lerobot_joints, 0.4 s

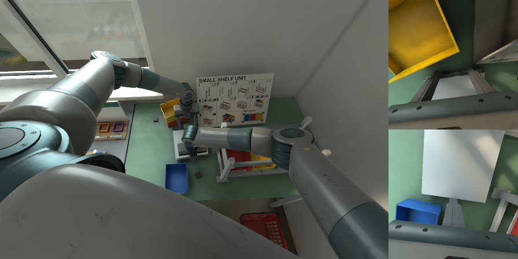R joints 58 -12 -115 74 -120 66 -116, 411 193 38, 4 3 -100, 58 -81 0, 0. L joints 64 39 -108 76 -96 54 -104, 572 306 40, -10 -7 -99, 58 -81 0, 80. Torso joints 935. Base. Head 27 58. Camera 119 34 865, 47 24 -85, 45 -89 0
{"right_j1.pos": 58.4, "right_j2.pos": -12.0, "right_j3.pos": -114.8, "right_j4.pos": 74.3, "right_j5.pos": -120.4, "right_j6.pos": 66.1, "right_j7.pos": -115.7, "right_grip.pos": 0, "left_j1.pos": 64.4, "left_j2.pos": 39.1, "left_j3.pos": -107.9, "left_j4.pos": 76.0, "left_j5.pos": -96.2, "left_j6.pos": 54.4, "left_j7.pos": -104.3, "left_grip.pos": 62, "t1.pos": 935.3, "forward.pos": 0.0, "left.pos": 0.0, "turn_left.pos": 0.0, "pan.pos": 26.8, "tilt.pos": 58.0}

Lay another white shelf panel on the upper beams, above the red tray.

{"right_j1.pos": 60.8, "right_j2.pos": -11.5, "right_j3.pos": -113.7, "right_j4.pos": 77.7, "right_j5.pos": -120.2, "right_j6.pos": 67.5, "right_j7.pos": -113.9, "right_grip.pos": 0, "left_j1.pos": 66.1, "left_j2.pos": 40.8, "left_j3.pos": -107.5, "left_j4.pos": 79.7, "left_j5.pos": -95.3, "left_j6.pos": 56.1, "left_j7.pos": -103.4, "left_grip.pos": 62, "t1.pos": 935.3, "forward.pos": 0.0, "left.pos": -0.1, "turn_left.pos": 0.0, "pan.pos": 26.7, "tilt.pos": 58.0}
